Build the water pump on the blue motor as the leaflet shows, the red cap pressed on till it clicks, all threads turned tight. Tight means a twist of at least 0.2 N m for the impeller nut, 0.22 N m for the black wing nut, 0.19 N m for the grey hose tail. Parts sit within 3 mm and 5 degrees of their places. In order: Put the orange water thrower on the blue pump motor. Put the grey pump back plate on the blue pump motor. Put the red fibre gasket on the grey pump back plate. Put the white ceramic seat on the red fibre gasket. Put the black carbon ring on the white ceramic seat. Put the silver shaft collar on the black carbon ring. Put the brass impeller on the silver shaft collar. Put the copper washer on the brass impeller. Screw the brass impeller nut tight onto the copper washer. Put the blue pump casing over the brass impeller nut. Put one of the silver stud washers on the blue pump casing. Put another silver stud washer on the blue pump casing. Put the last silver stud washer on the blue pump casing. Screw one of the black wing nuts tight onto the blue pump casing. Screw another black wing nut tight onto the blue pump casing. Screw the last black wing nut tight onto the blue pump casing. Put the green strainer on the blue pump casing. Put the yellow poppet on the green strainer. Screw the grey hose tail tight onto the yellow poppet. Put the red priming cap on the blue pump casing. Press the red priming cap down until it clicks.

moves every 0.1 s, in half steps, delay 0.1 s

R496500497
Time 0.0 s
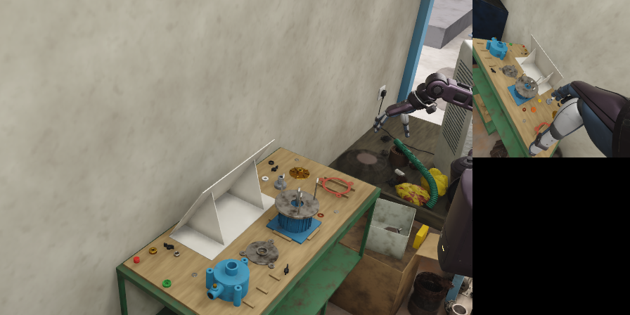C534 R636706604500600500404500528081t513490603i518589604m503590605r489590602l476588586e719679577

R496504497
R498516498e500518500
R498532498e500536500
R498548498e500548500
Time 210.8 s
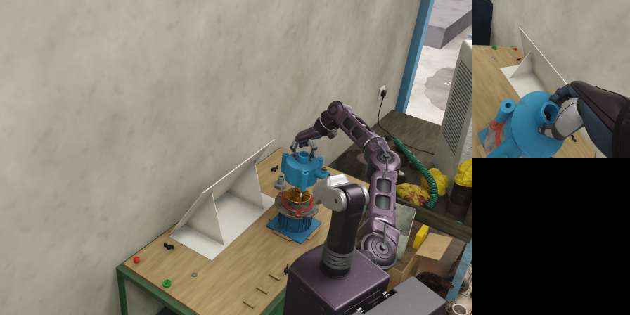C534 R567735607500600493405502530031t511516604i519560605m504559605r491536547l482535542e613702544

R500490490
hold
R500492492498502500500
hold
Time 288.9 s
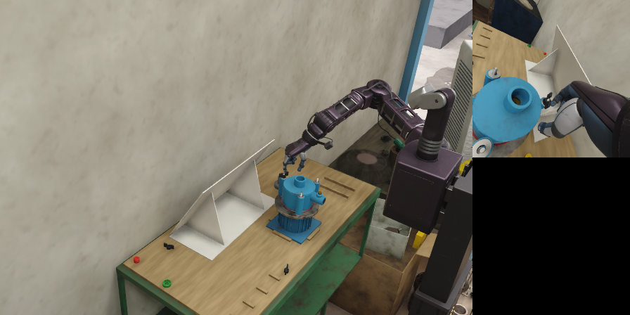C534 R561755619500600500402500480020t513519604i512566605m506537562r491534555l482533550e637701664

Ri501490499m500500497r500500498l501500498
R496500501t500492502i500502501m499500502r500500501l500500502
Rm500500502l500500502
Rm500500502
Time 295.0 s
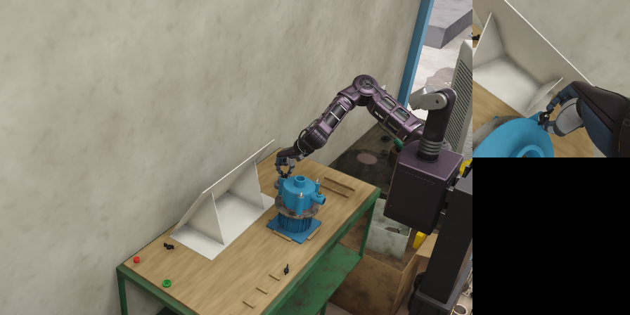C534 R554756616499600499422500563012t508522604i515556606m506538553r492535548l481535543e619690646

R568448486502500498500t504494500i498508499m500499506l500499503e547420486
R574462483512500492500t502496500i499505499m500500505r500500502l500500502e536418468
R564482484519500483500i499500500m500500504r500499505l500500501e512440457
R554496484524500478500r500499504l501500501e498450445
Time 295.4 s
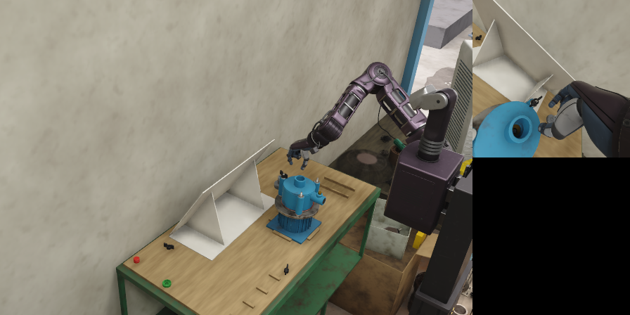C534 R566747615502600504422499562020t512517604i513562605m506537560r492534551l481534546e626677644

R550500483525500476500r500500503l500500502e496452436
R548498485527500477500e493454428
R545498486526500479500m500500501r500500501e490466435
R543500488526500479500l501499502
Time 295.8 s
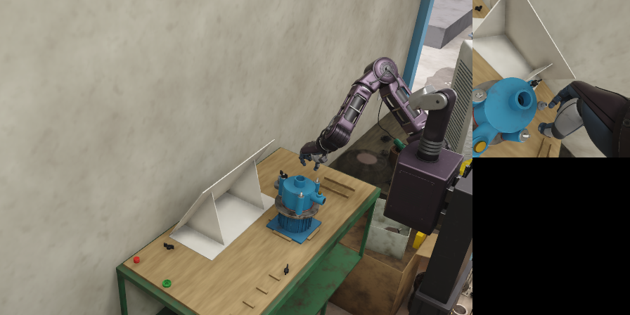C534 R576747613517596522422500562019t512517604i513561606m506537562r492534555l481534548e626667632

R541500487524500480500
R543498488515500486500
R545498488e513478476
R532498494e515480483
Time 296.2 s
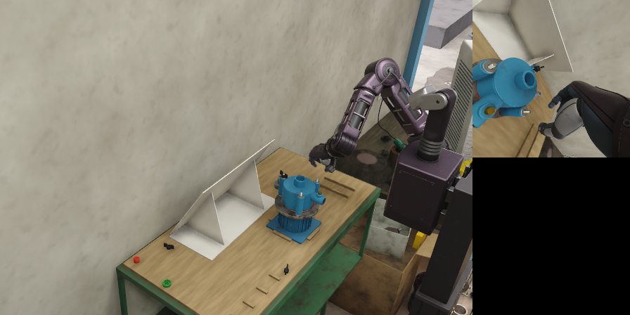C534 R585747611527590534422500562019t512517604i513561606m506537562r492534555l482533550e624663623

Re508490489
R502500498
hold
hold
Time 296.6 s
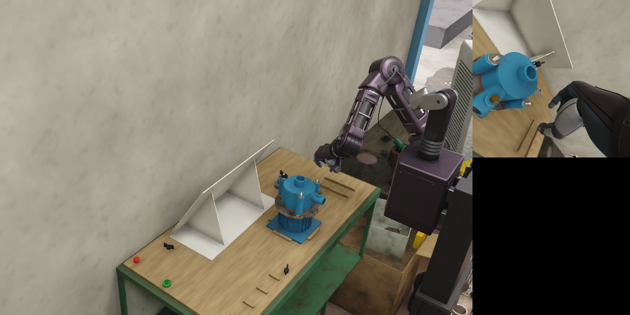C534 R588746610527590534422500562019t512517604i513561606m506537562r492534555l482533550e626661620

hold
hold
R500500500
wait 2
R500500498
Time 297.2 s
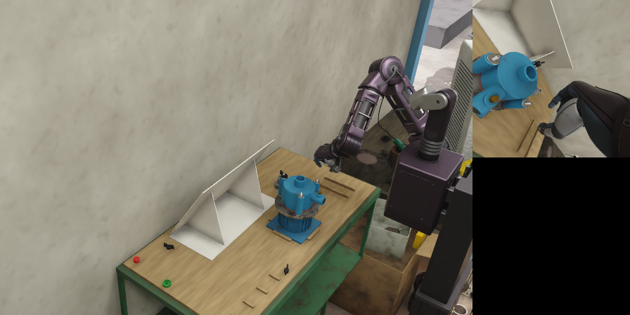C534 R588746611527590534422500562019t512517604i513561606m506537562r492534555l482533550e626661621

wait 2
B500504502
B501515509
B502530518
R492500490502500498500 B503545526
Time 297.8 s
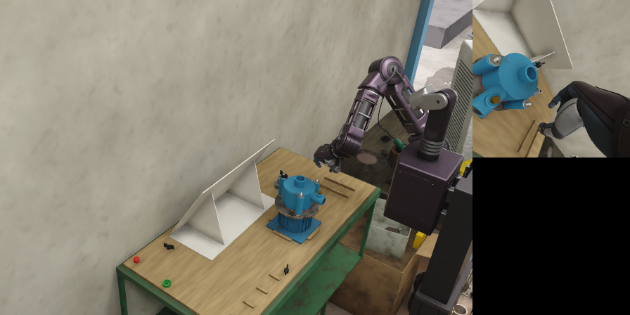C534 R587746609527590534421500562019t512517604i513561606m506537562r492534555l482533550e624661619

R490500488 B504555531
B504559533
B504558533
B503550528
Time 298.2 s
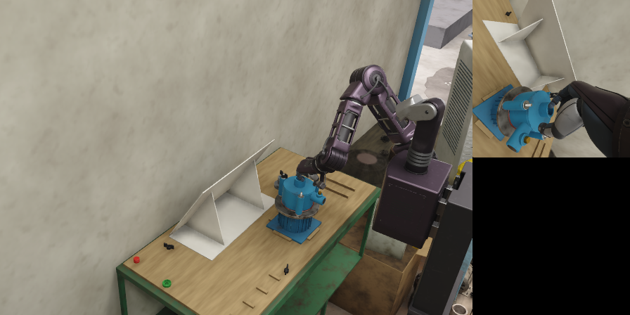C534 R568747585525590537416500555019t512517604i513561606m506537562r492534555l482533550e605661599

B502538522
B501522513
B501511507
B503512507
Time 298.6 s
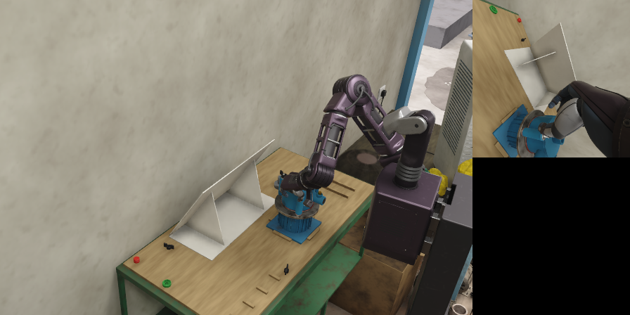C534 R555746566522589539413500549019t512517604i513561606m506537562r492534555l482533550e592661583

B506525514
B509542522
B510554528
B511559531
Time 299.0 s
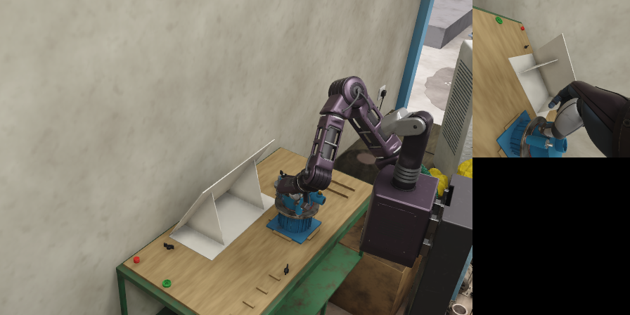C534 R549746558520590538411500546019t512517604i513561606m506537562r492534555l482533550e583661573

B511559531
B510551527
B509541522
B506528515
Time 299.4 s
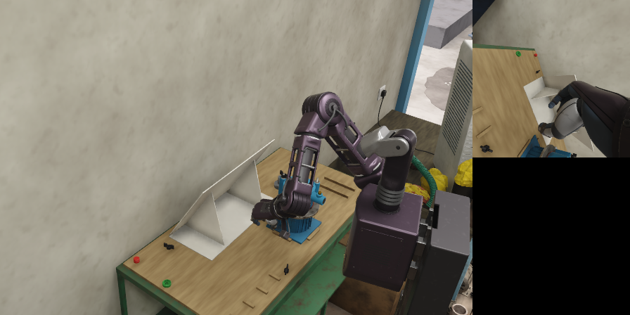C534 R530747529517590541408500538019t512517604i513561606m506537562r492534555l482533550e564661550

B503513507
B503510506
B508519511
B514535519
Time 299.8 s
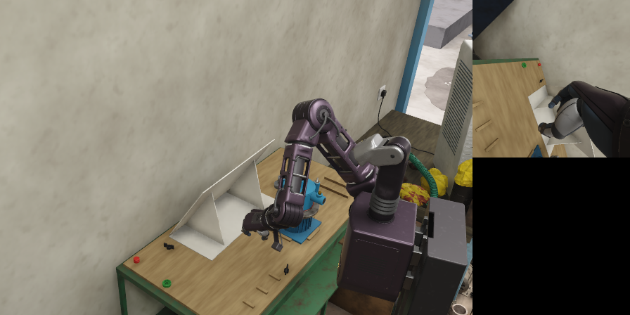C534 R525746520516590541406500535019t512517604i513561606m506537562r492534555l482533550e558661542

B518548526
B521555530
B521556530
B520552528
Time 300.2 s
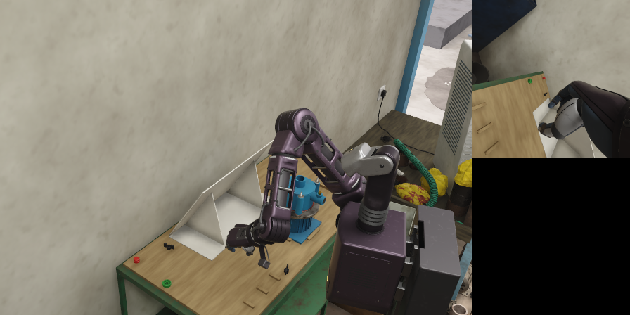C534 R511747500513590542404500529019t512517604i513561606m506537562r492534555l482533550e542661523

B516543523
B511530516
B505515508
B504509505
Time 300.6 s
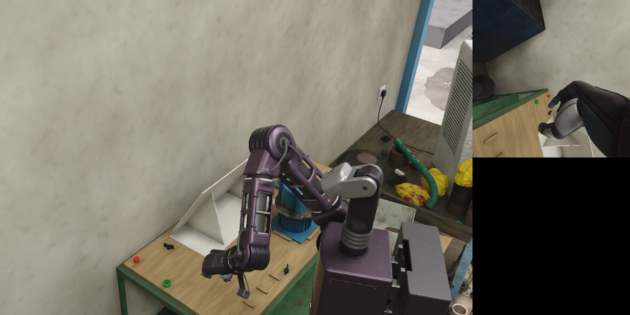C534 R497747477510590543403500522019t512517604i513561606m506537562r492534555l482533550e528661504

B509515509
B517529517
B523542524
B527551529
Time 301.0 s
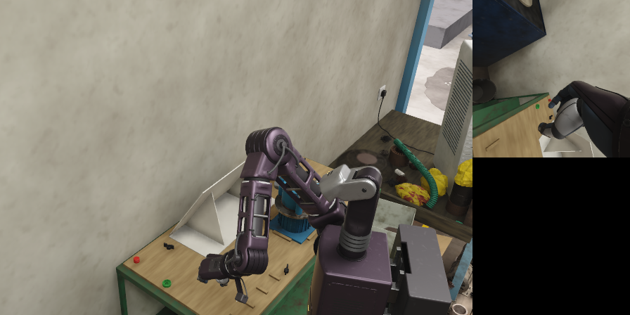C534 R495746472508590542402500520019t512517604i513561606m506537562r492534555l482533550e522661496

B528555530
B527552529
B524545525
B518534519
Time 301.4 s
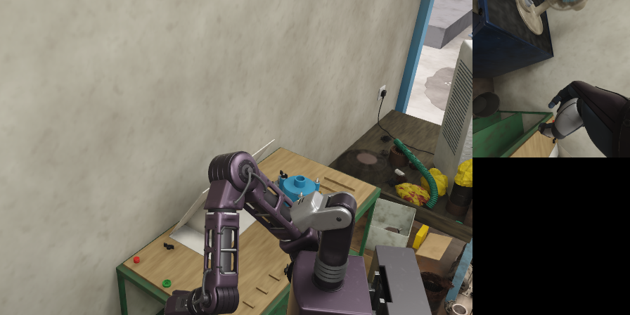C534 R476747442506590544401500511019t512517604i513561606m506537562r492534555l482533550e504661471

B511521512
hold
hold
hold
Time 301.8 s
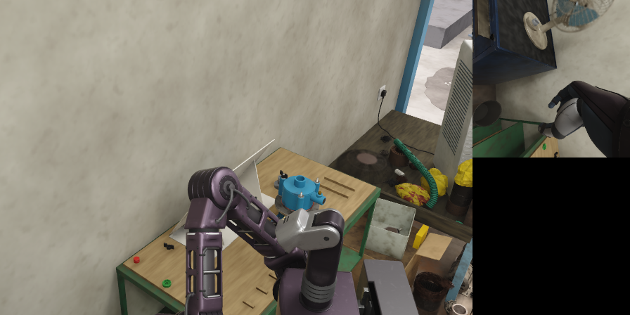C534 R470747429504589544400500508019t512517604i513561606m506537562r492534555l482533550e496661459

hold
hold
hold
hold
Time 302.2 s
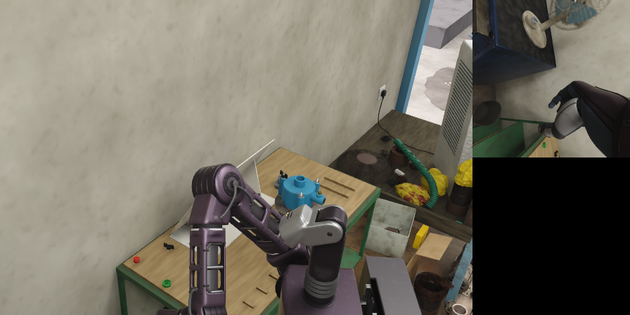C534 R471746431504590544400500508019t512517604i513561606m506537562r492534555l482533550e497661460

hold
R490504519e504496509
R476510540e501498525
R460518564e493504550
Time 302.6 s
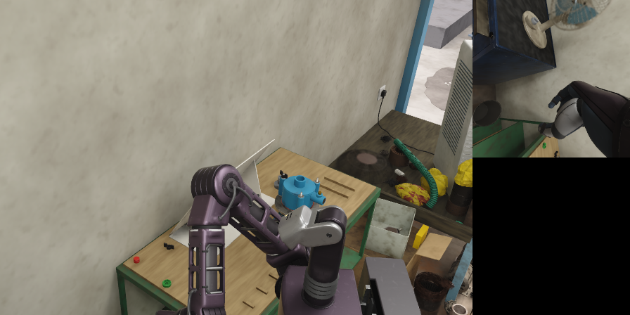C534 R470747431504590544400500508019t512517604i513561606m506537562r492534555l482533550e497661460

R450522580
R444524591
R443524595
R443526595
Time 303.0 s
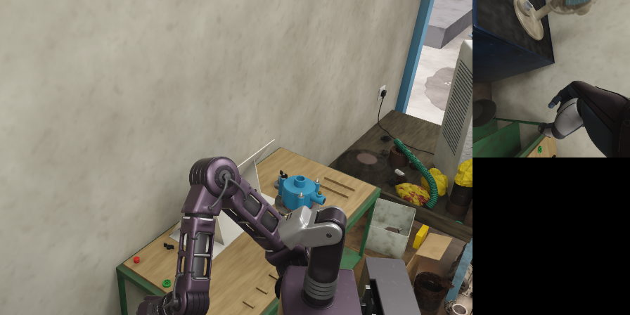C534 R461751446504590544400501508019t512517604i513561606m506537562r492534555l482533550e495663472

R444526593
R444526591e492546594
R446524592e497558601
R447526596e504572611
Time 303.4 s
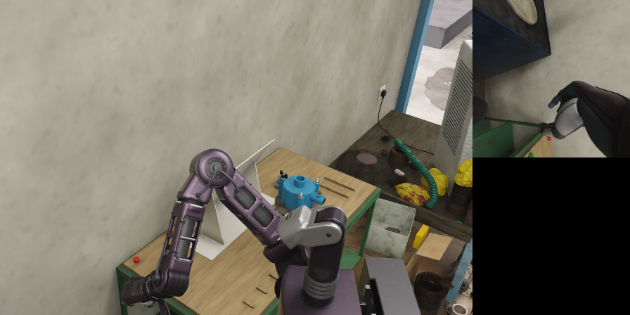C534 R449756466504590544400501508019t512517604i513561606m506537562r492534555l482533550e493670490

R453528599500502502500e513578606
R459528600e520578597
R463530599500504502500e526580588
R465530599500506502500e530582579
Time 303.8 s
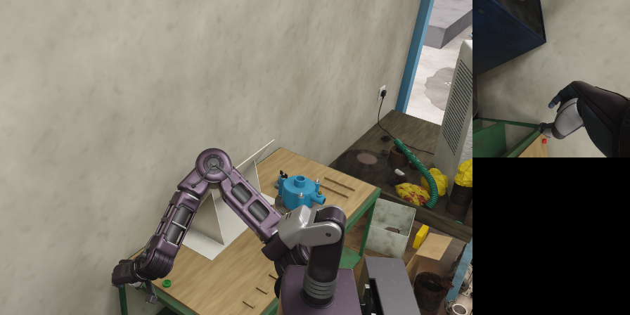C534 R439762486504590543400501509019t512517604i513561606m506537562r492534555l482533550e495685511

R469532600500512502500e528586566
R475532603502522500500e522572547
R480534604502530500500e513550527
R489536604502534502500
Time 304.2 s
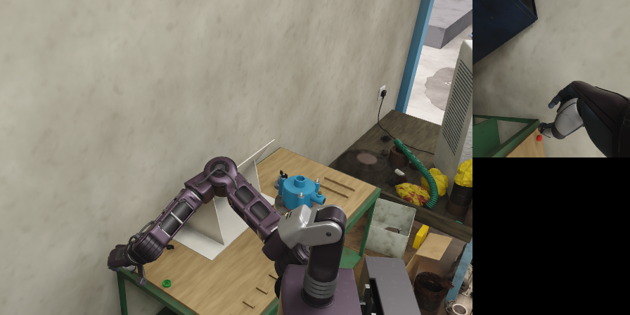C534 R433769507508590543402501517019t512517604i513561606m506537562r492534555l482533550e500700524

R497536601500538502500e511542518
R507536601500540502500
R516538601500540500500
R525538596502540500500
